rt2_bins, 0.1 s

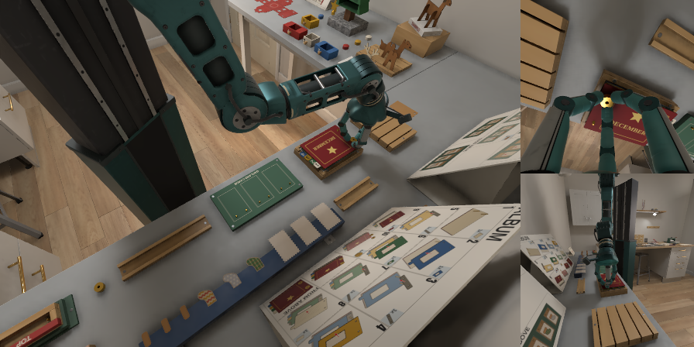R 365 337 58, 0 0 -100, -53 -85 0, 14, tips 0 -15 153, 13 8 152, -14 8 153. Base. Camera 367 -233 607, -28 50 -82, 88 47 -1

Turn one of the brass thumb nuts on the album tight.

0 128 128 128 128 128 148 229 128 128 128 130 128 128 126 128 128 128 128 128
